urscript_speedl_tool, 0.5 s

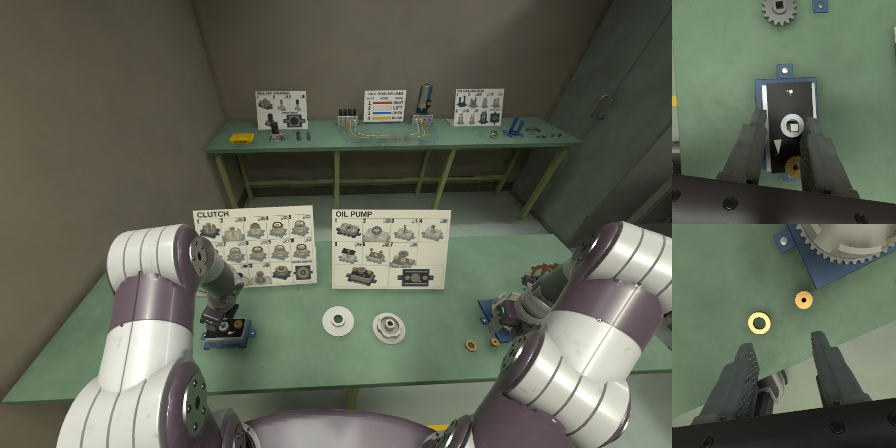R 463 678 328, 1 99 11, 97 2 -25, 48. L -348 686 362, -42 91 7, 18 0 98, 32. Base. Camera 1662, 0 66 75, 100 0 0

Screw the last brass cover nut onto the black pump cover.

speedl(in_tool([0.047, 0.038, 0.124, -0.05, -0.19, 0.32]), a=5) # right
rq_move(125) # right
speedl(in_tool([0.061, -0.035, 0.006, -0.25, 0.53, 0.36]), a=5) # left
rq_move(168) # left
set_base([0.000, 0.000, 0.000])
